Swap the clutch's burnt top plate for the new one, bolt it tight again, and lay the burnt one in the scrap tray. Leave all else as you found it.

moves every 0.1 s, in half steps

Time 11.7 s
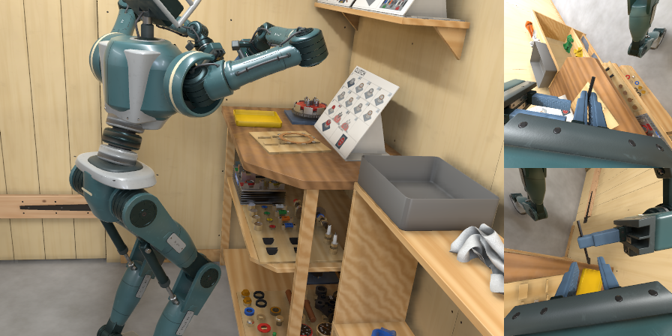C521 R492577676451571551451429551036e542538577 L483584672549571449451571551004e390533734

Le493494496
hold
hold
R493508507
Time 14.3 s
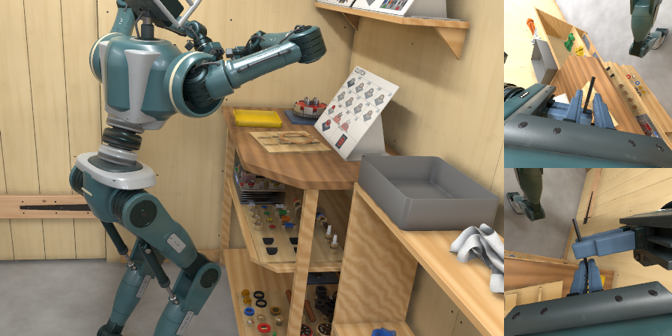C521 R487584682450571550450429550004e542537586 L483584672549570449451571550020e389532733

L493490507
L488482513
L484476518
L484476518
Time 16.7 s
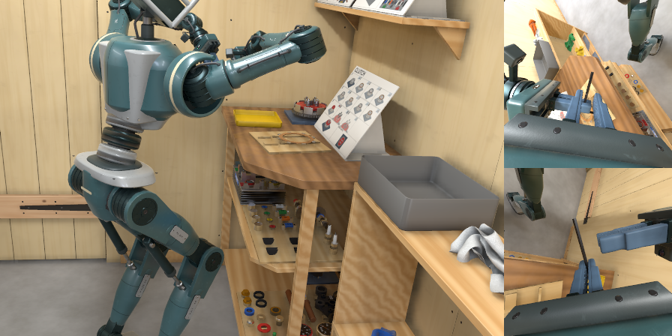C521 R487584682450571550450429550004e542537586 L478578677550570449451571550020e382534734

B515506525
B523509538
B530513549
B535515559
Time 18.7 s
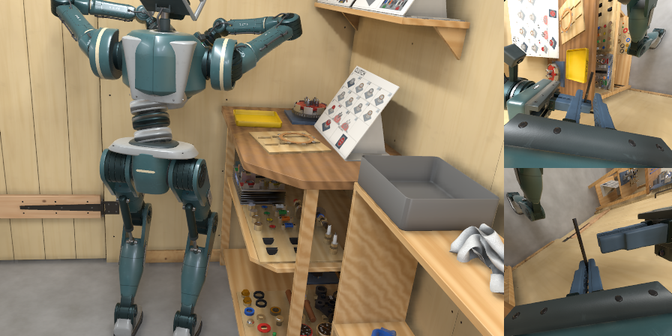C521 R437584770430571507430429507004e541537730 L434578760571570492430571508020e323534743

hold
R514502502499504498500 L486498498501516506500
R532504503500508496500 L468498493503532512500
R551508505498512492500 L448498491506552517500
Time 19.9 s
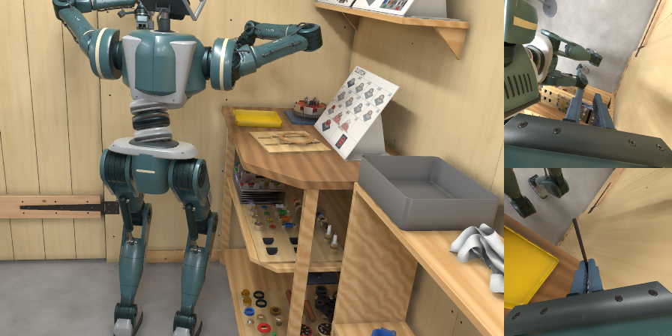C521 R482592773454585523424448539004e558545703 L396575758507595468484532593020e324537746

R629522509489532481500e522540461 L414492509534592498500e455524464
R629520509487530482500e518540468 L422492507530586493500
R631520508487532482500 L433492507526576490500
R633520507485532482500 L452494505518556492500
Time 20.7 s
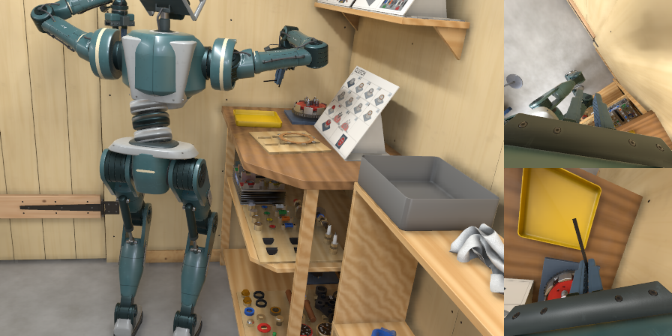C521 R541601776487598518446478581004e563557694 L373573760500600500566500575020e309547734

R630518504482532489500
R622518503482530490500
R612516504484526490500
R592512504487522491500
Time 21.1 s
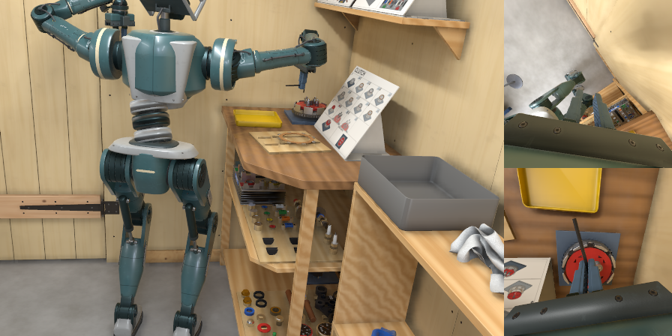C521 R567605776496600507464492593004e562556699 L373573760500600500566500575020e309547734

R574510503489518494500
R553506504492512497500
R535504504497508497500
R516502501498504496500
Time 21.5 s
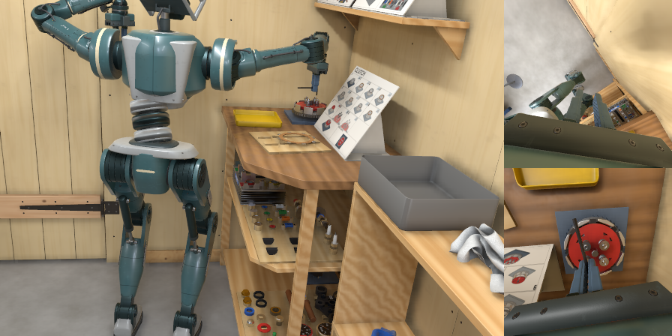C521 R579607777499600501473499596004e561555704 L373573760500600500566500575020e309547734

R504500500
hold
hold
R499510498500514500500
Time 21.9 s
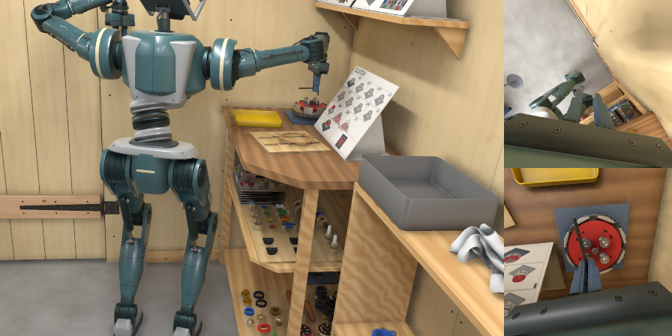C521 R579607776500600500474500596004e561555704 L373573760500600500566500575020e309547734

R498518496500526500500
R498520496500524500500
R499516498501514502500
R500514500
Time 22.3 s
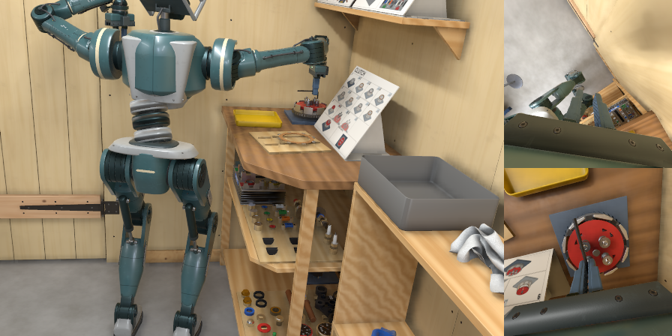C521 R579611776500600500489500599004e561556704 L373573760500600500566500575020e309547734

R500510500
R498506501
hold
hold
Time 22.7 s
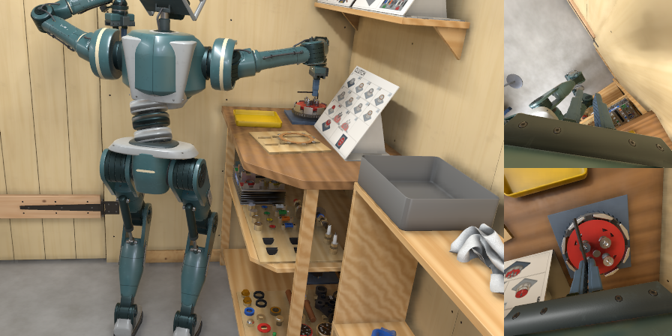C521 R579612776500600500489500599004e561557704 L373573760500600500566500575020e309547734

R499504498498476501500 L500500500
R500504496498452501500
R502502495500442500500
R502502495500446500500
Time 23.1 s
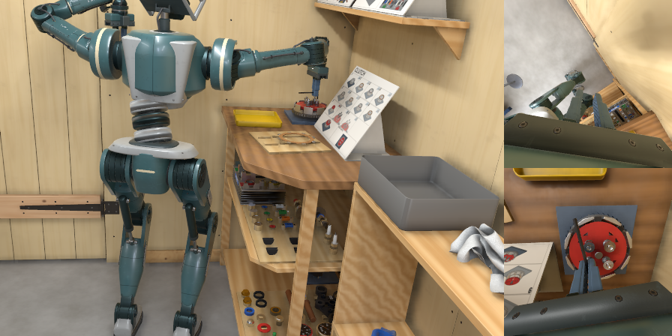C521 R579612775500600500464500593004e561557703 L373573760500600500566500575020e309547734

R501502497500466500500
R500502500500486500500
hold
hold
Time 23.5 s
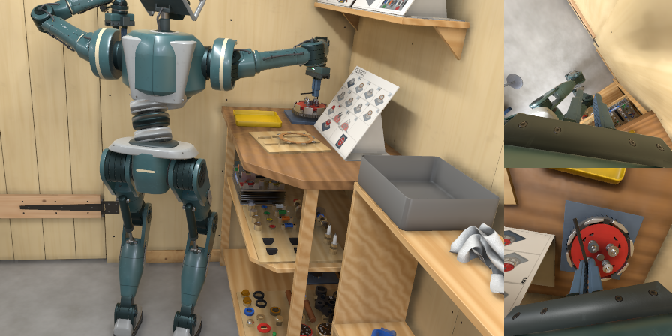C521 R580612775500600500450500587004e562558702 L373573760500600500566500575020e309547734

R502502499500476500500
R503502497500448500500
R506502495500424500500
R508502494500408500500
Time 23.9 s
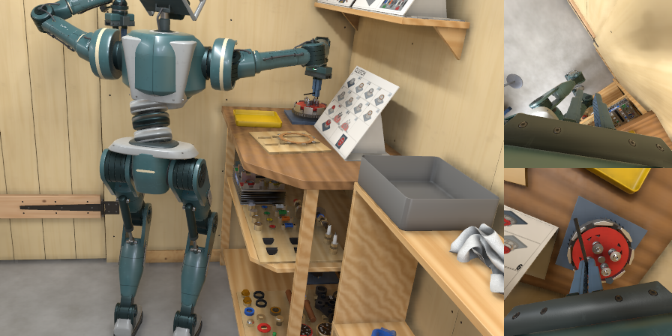C521 R580612774500600500426500567004e562558702 L373573760500600500566500575020e309547734

R509502496500402500500
R510502498500402500500
R511502499500404500500e499498498
R512502501500404500500e498494501
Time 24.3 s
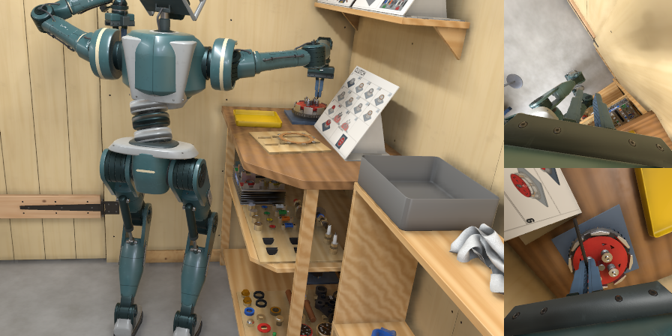C521 R583612773500600500400500503004e562559701 L373573760500600500566500575020e309547734

R511502504500402500500
R510502507499404498500
R509502509499404498500
R509502509500404500500
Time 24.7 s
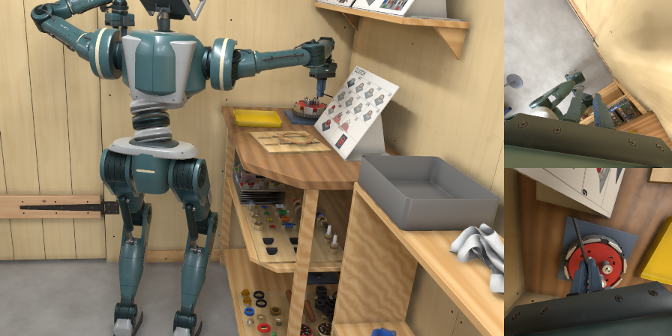C521 R585611773501600499422500437004e562559703 L373573760500600500566500575020e309547734

R508502512500404500500
R503502512500408500500
R502502510500422500500e496494511
R500504509500442500500
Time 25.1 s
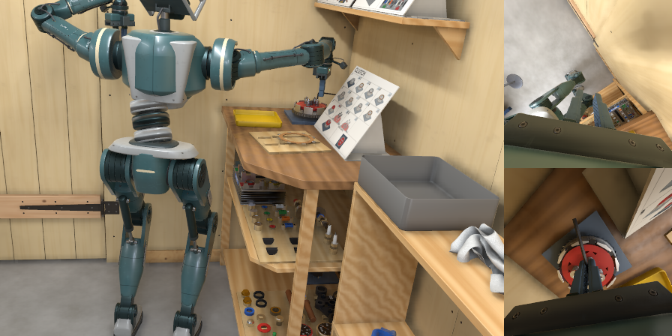C521 R586612775500600500476500403004e561558705 L373573760500600500566500575020e309547734

R499504507500468500500
R499504503
hold
hold
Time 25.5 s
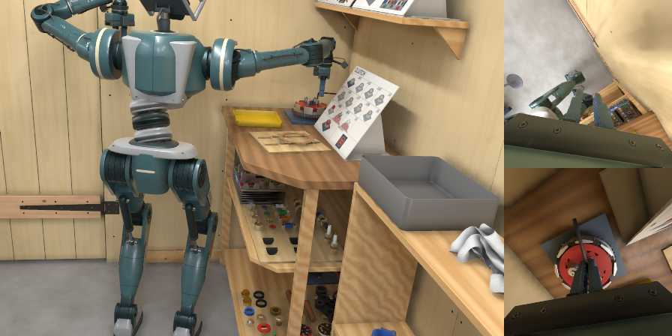C521 R586612776500600500490500400004e561558706 L373573760500600500566500575020e309547734

R498500501500512500500
R497496499500522500500
R497484499501518502500
R496472502501514502500
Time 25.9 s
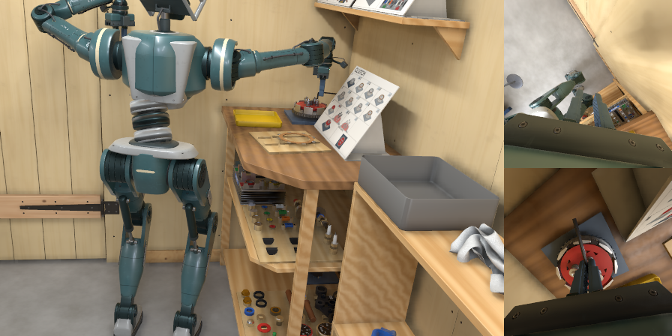C521 R586610776500600500480500402004e561558706 L373573760500600500566500575020e309547734

R491474504500538500500
R485486507500568500500
R480494509500588500500
R478498510500596500500
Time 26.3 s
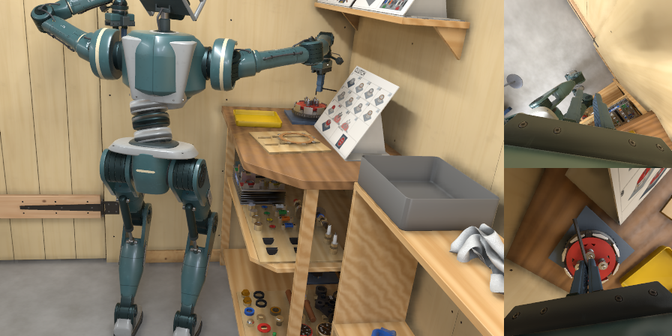C521 R583607777500600500441500419004e560557706 L373573760500600500566500575020e309547734

R476500511500598500500e496492502
R476502511503598501500e498488505
R478500510502600499500
R478500510500600500500
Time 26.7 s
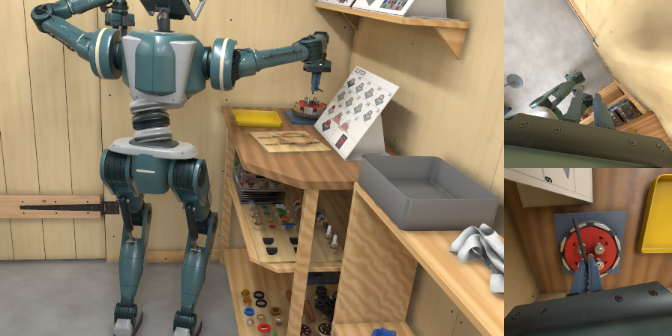C521 R578607779500600500402500479004e560555707 L373573760500600500566500575020e309547734

R476500511501598502500
R476502511501598502500
R478500510500600500500
R478500510500600500500
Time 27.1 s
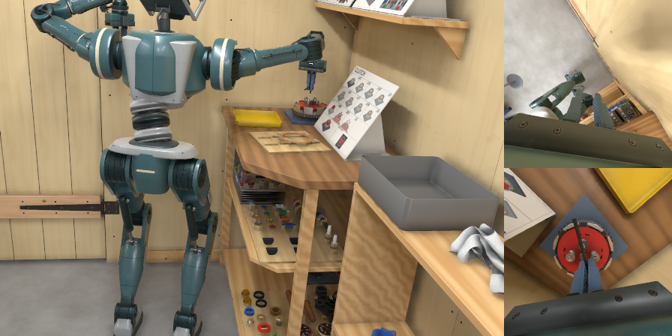C521 R574607782500600500413500550004e559555709 L373573760500600500566500575020e309547734

R476500511500598500500e494488507
R476500511500596500500
R482500508502580499500
R487502506500560500500
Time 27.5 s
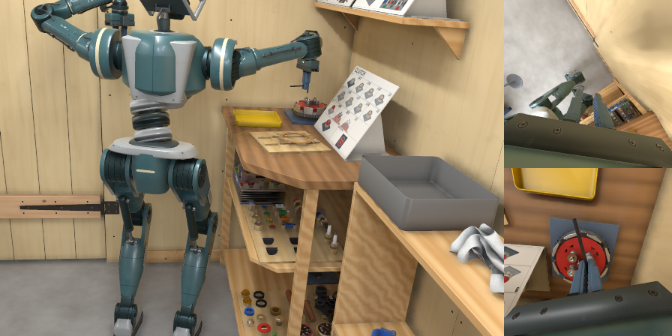C521 R569607784500600500463500593004e558553710 L373573760500600500566500575020e309547734

R495500502501534502500
hold
hold
hold
hold
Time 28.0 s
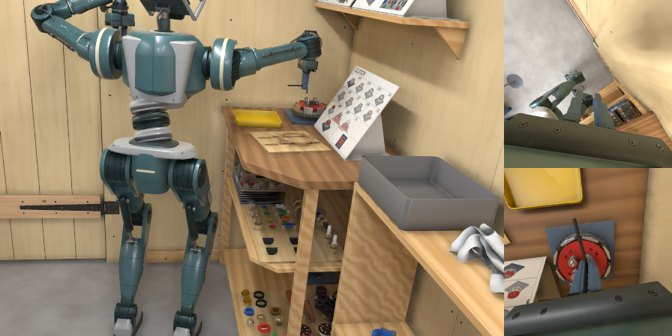C521 R568607784500600500477500597004e558553710 L373573760500600500566500575020e309547734

R499510503500512500500
R499520503500522500500
R501522502500520500500
R501516502500512500500
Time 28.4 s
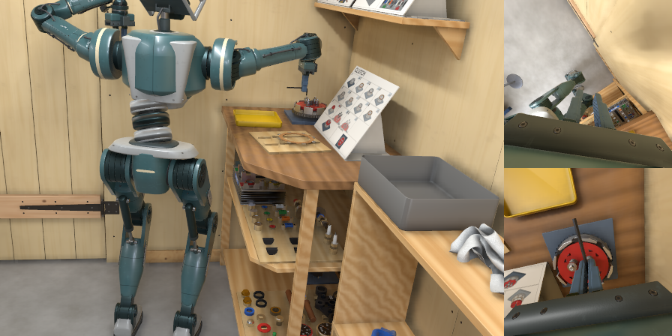C521 R568610785500600500488500599004e558554711 L373573760500600500566500575020e309547734

R500512500
R500512500
hold
hold
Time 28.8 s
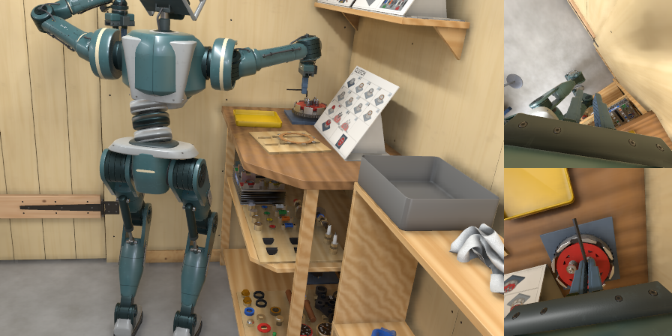C521 R568612785500600500490500600004e558554711 L373573760500600500566500575020e309547734

R499504498500474500500
R499504494500448500500
R503504492498424501500
R505504491498408501500
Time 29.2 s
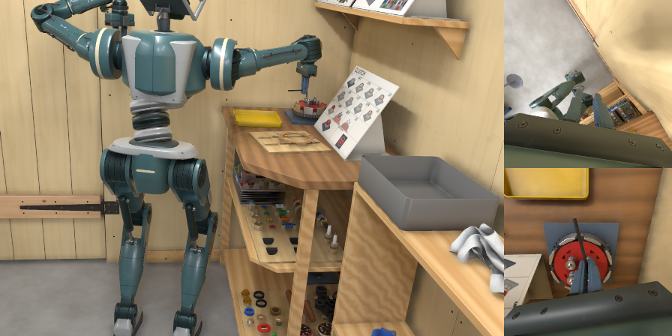C521 R569612784500600500459500591004e559555710 L373573760500600500566500575020e309547734

R507504490498402501500e503500492
R507504492500400500500
R508504494500398500500
R510504498500398500500
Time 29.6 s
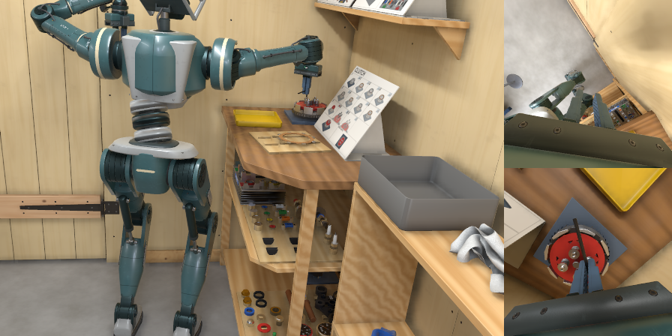C521 R570612782500600500410500543004e560556708 L373573760500600500566500575020e309547734

R511504499498400501500
R512504501500400500500
R511504504500400500500e498498505
R510504507500400500500
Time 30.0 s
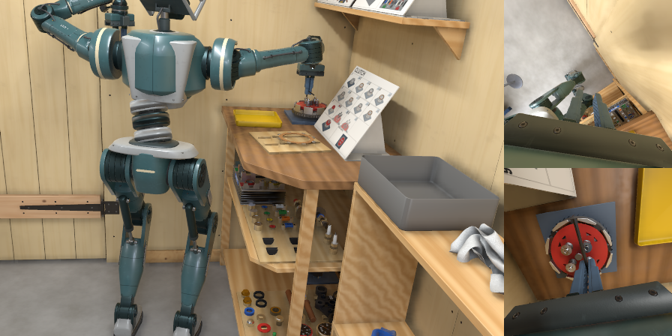C521 R573612782500600500404500472004e560557709 L373573760500600500566500575020e309547734

R509504509499400498500
R507504510500400500500
R506504513500402500500
R504502514500404500500
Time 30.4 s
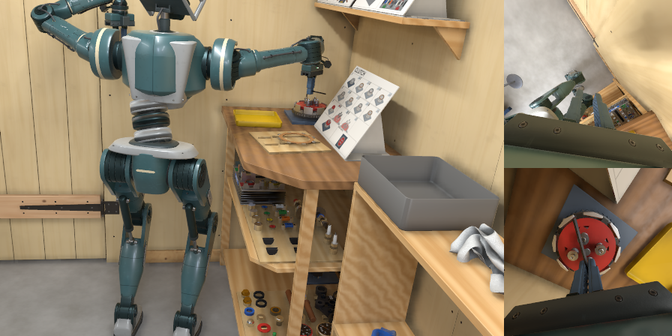C521 R575612783500600500446500416004e559557711 L373573760500600500566500575020e309547734

R501502513500418500500e495498509
R500504509501438502500e497496508
R498504505501466502500
hold
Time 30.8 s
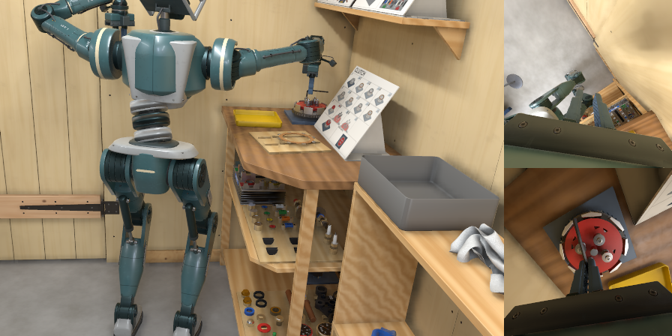C521 R576612785500600500487500401004e558557712 L373573760500600500566500575020e309547734

R496504502500496500500
hold
hold
R498500501501512502500
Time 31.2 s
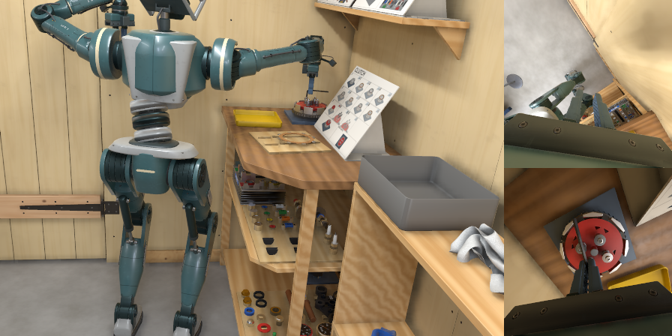C521 R576611785501600500489500401004e558557712 L373573760500600500566500575020e309547734

R497496499501522502500
R498484501501516502500
R499470503500512500500
R501474502500540500500
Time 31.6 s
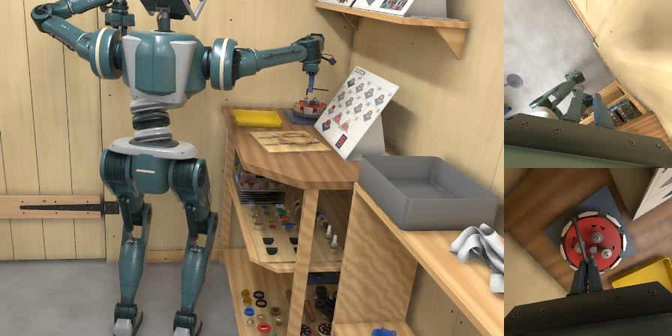C521 R575608785500600500477500403004e558556712 L373573760500600500566500575020e309547734

R503488501500576500500
R503498501500596500500
R503498501500602500500
R503498501502602499500e498492501
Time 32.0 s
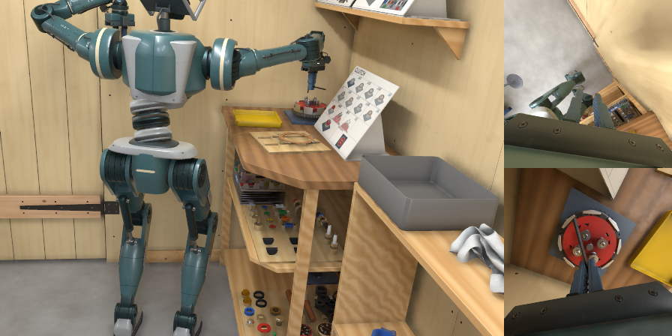C521 R576607785500600500423500436004e558555713 L373573760500600500566500575020e309547734

R503498503503602501500
R503500503501602502500
R504500500500604500500
R504500500500604500500
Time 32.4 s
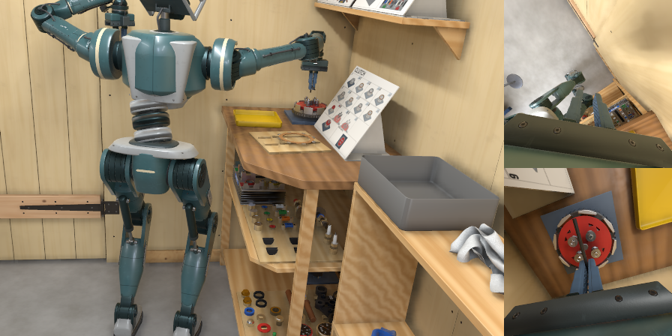C521 R577607785500600500400500506004e557554713 L373573760500600500566500575020e309547734

R503500501502602499500
R503500503500602500500e495492504
R503500503500602500500
R503498503503602501500
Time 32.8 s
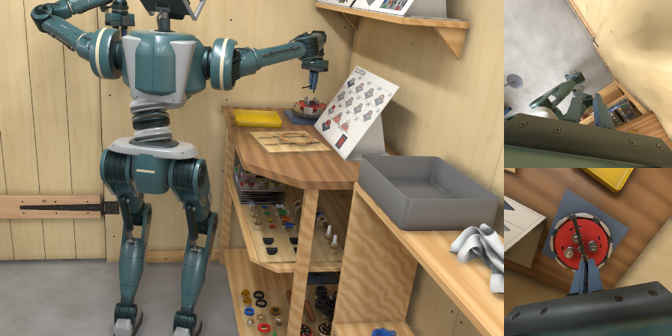C521 R577607786500600500431500573004e557553714 L373573760500600500566500575020e309547734

R503502501503600501500
R503500501500586500500
R503500501498564501500
R501500502500534500500
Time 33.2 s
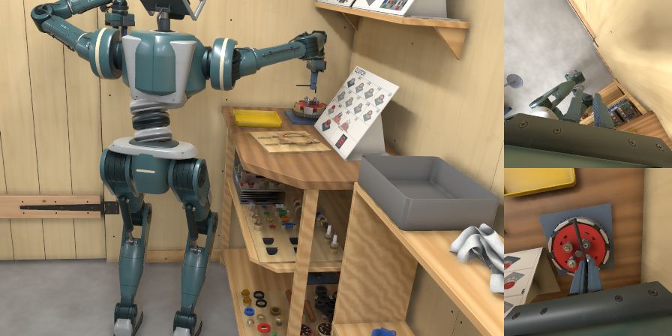C521 R578607786500600500487500599004e557553715 L373573760500600500566500575020e309547734

R502500499500512500500
hold
R500500500
R498502501
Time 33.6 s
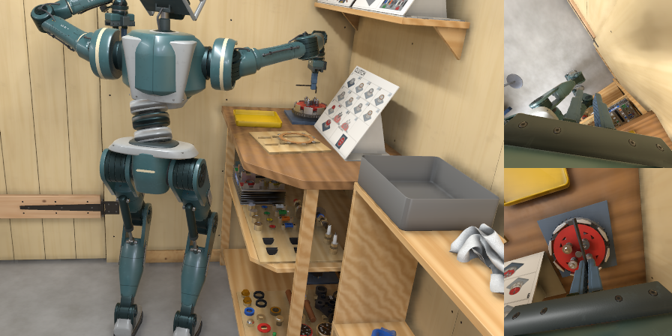C521 R578607786500600500492500600004e557553715 L373573760500600500566500575020e309547734

R500510500500498500500
R501518497500496500500
R501520497
R499516498e500498496
